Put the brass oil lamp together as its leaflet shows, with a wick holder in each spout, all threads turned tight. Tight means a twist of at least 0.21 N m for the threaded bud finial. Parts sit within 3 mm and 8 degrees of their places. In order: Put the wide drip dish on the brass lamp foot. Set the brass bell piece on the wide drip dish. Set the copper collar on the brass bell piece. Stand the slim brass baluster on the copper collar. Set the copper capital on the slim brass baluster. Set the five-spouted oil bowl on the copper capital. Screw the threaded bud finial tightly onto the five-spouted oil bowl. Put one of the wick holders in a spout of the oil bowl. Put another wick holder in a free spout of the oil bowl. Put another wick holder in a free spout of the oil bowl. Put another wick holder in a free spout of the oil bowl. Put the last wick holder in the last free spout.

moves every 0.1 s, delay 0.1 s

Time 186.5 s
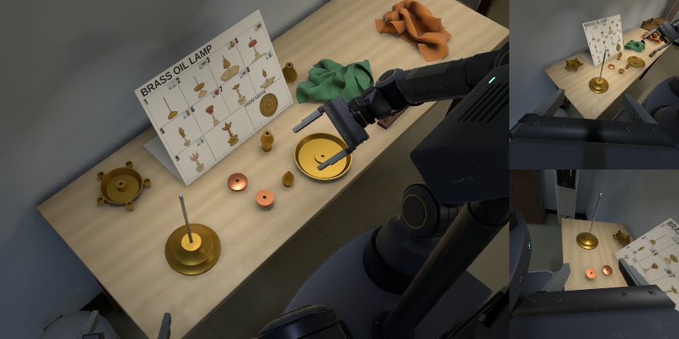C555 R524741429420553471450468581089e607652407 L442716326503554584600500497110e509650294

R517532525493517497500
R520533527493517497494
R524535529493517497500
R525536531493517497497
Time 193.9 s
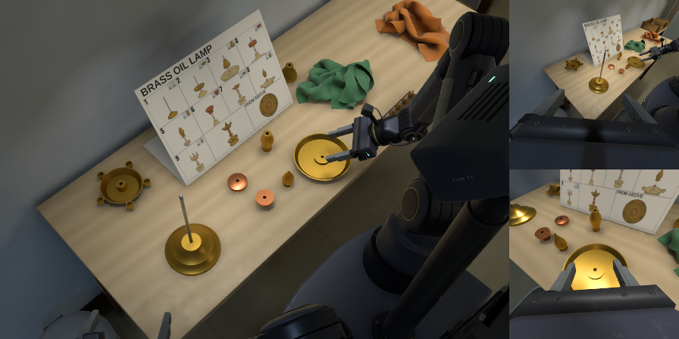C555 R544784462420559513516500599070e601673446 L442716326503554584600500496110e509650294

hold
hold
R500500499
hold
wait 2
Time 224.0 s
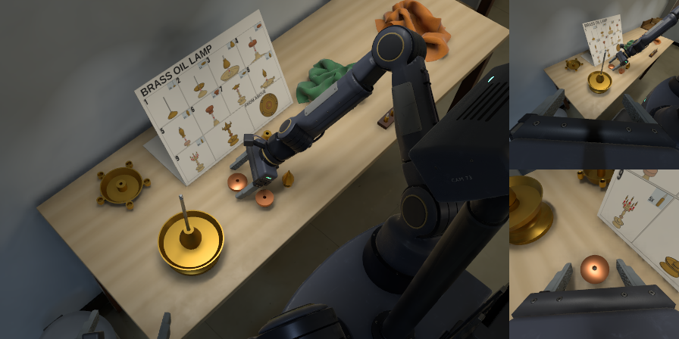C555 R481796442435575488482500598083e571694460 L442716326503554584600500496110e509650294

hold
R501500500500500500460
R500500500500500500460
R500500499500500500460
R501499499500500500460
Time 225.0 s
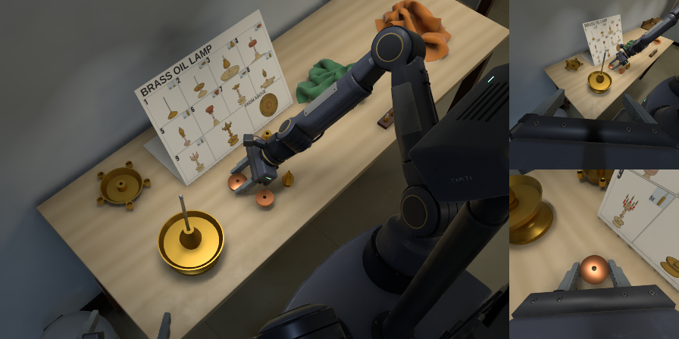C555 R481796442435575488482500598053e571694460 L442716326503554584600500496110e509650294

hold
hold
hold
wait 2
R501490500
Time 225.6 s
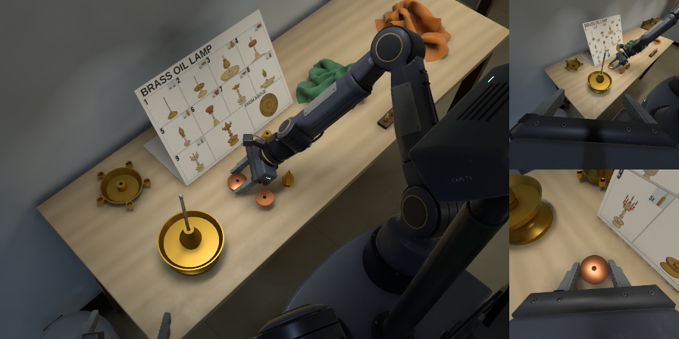C555 R481796442435575488482500598053e570694460 L442716326503554584600500496110e509650294

R501479499500498500500
R499467496500495500500
R497457493500492500500
R494450487500490501500
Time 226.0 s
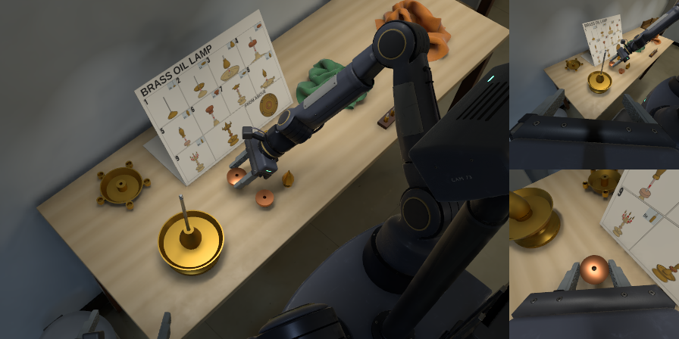C555 R480786441436575485477500597053e569685454 L442716326503554584600500496110e509650294

R492447482500490501500e497460460
R491447477500490500500e500466462
R489449475500490500500
R488452472500491500500
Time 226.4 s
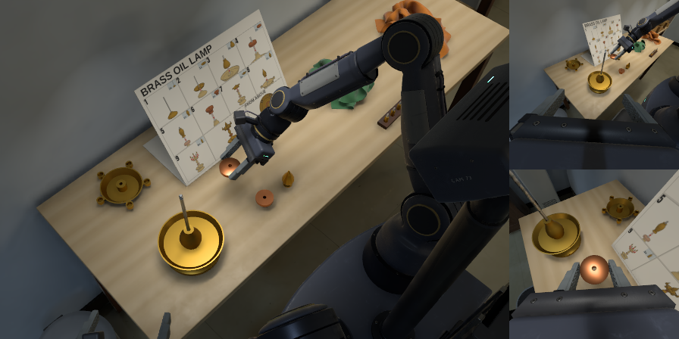C555 R477767434438575476464500593053e567667437 L442716326503554584600500497110e509650294

R486452470500491500500
R485455468500491500500
R484457467500491500500
R482458464500491501500
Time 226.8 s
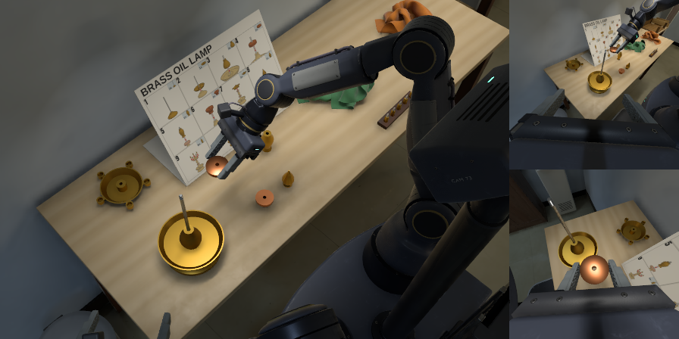C555 R470745419443575467450500587053e567658425 L442716326503554584600500497110e509650294

R481462464500492501500
R478464461500492501500
R478471460500492500500
R479482463500492500500
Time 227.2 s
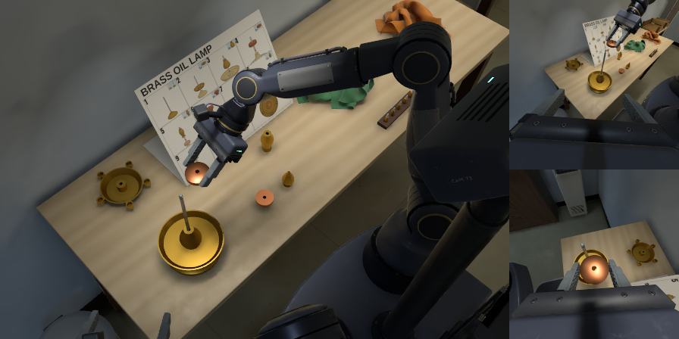C555 R461729403447575460440500580053e565656417 L442716326503554584600500497110e509650294

R484494471500493501500
R491501483499495501500
R498504493499497501500
R502503499
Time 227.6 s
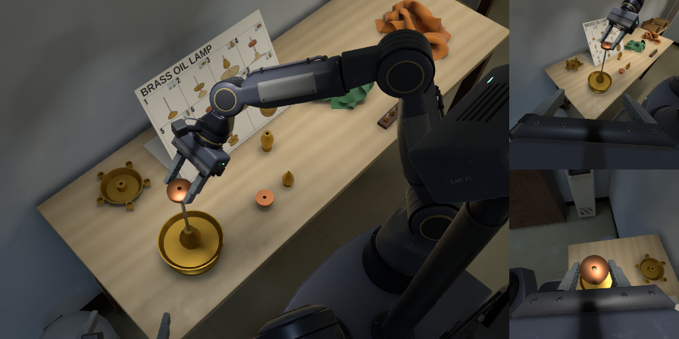C555 R454727393451575456433500574053e557657414 L442716326503554584600500497110e509650294

R502500500500499500500
hold
hold
hold
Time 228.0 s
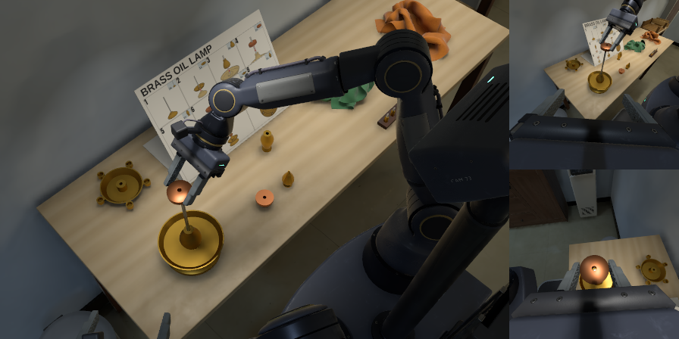C555 R454728392452575455432500573053e556657415 L442716326503554584600500496110e509650294

hold
R502499501
R503499501
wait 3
R501499500
R500500500
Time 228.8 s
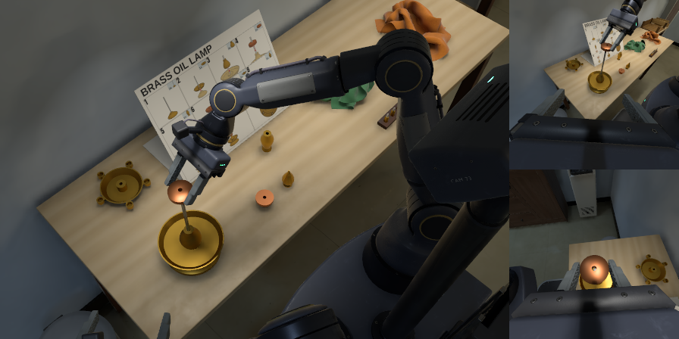C555 R455728393452575455432500573053e557657415 L442716326503554584600500496110e509650294

R500501500
R501502500
R502502500
R502502500
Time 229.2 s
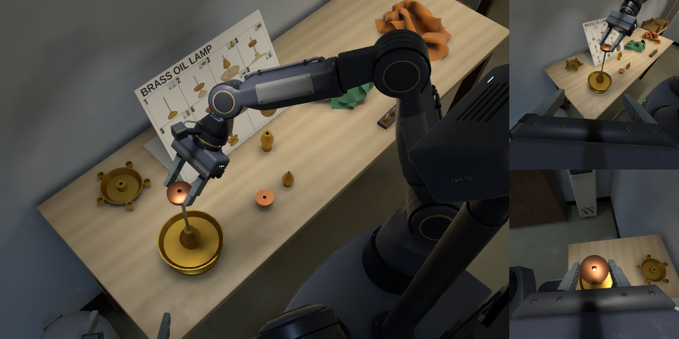C555 R454730393452575455432500573053e556658415 L442716326503554584600500496110e509650294

R502502500
R502502500
R501501500
R501500500
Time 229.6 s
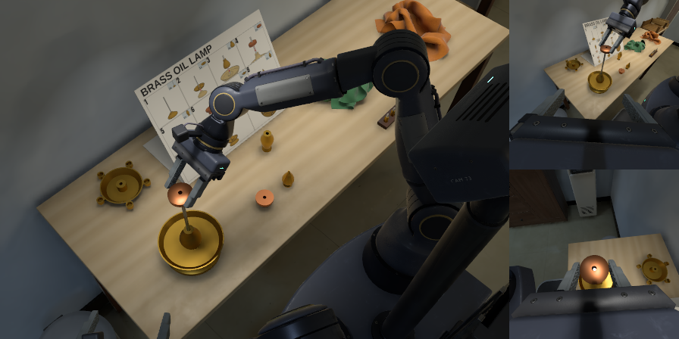C555 R454731393452575455432500573053e556658415 L442716326503554584600500496110e509650294

hold
hold
R502510500
R502523500
R502533500
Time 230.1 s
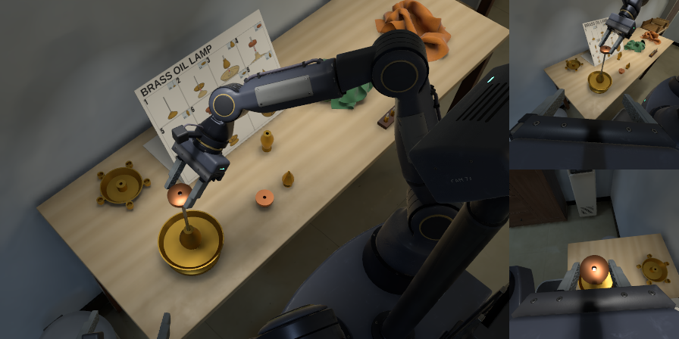C555 R454733393452575455432500573053e555658416 L442716326503554584600500496110e509650294

R502535500
R502536500
R502537500
R501536500
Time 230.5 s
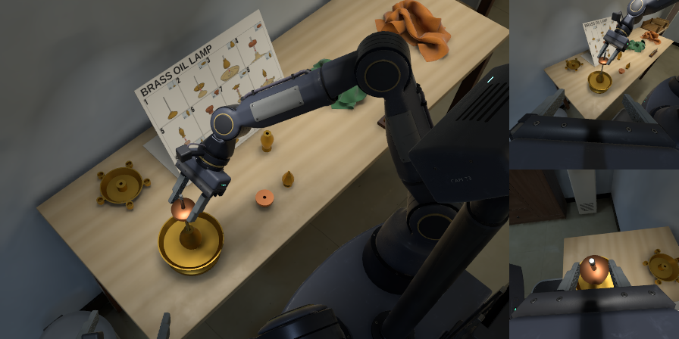C555 R454747393452575455432500573053e549663420 L442716326503554584600500496110e509650294

R502535500
R502528500
R502520500
R502512500
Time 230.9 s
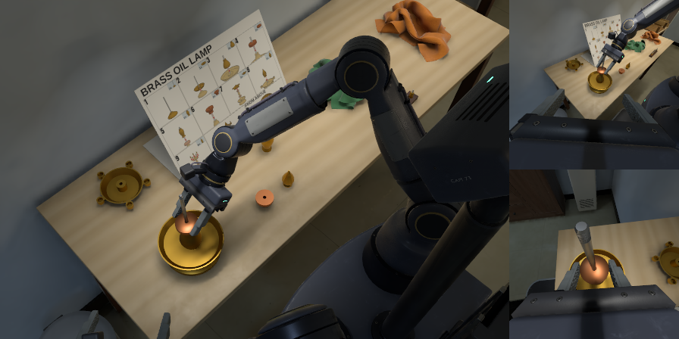C555 R454764393452575455432500573053e543670425 L442716326503554584600500497110e509650294

R501506500500500500531
R501502500
hold
hold
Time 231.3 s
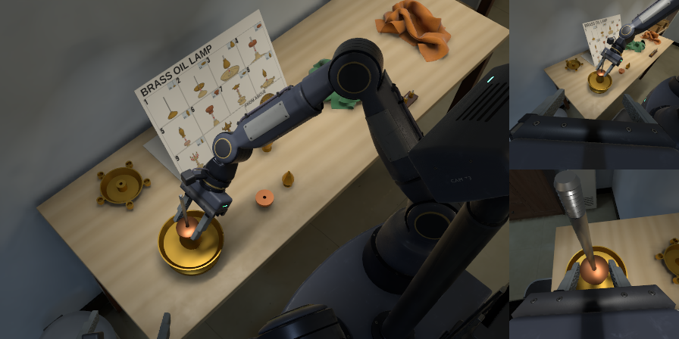C555 R454768393452575455432500573053e541672426 L442716326503554584600500496110e509650294

hold
hold
hold
hold
R507490505
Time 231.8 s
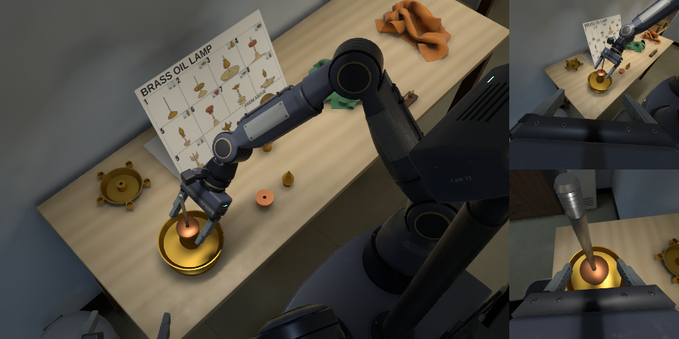C555 R454768393452575455432500573084e541672426 L442716326503554584600500496110e509650294

R513481511500501501500
R515478518499503502500
R515482524498505502496
R517492535497508503500
